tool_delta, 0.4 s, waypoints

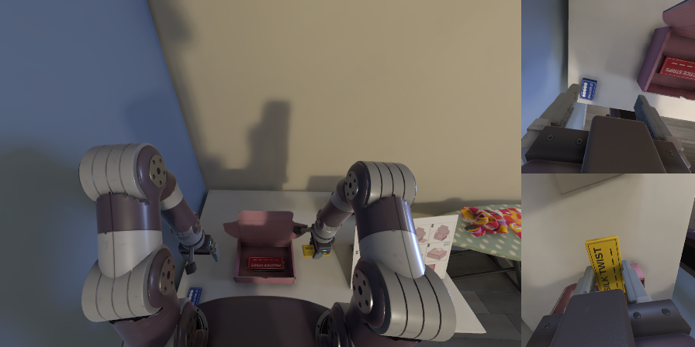R 217 719 316, 1 100 1, 2 1 -100, 44. L -213 679 274, 0 100 0, 100 0 -2, 94. Base. Camera 1650, 0 69 73, 100 0 0

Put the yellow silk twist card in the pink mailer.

R386502509499499503492 L501499500 B500500500
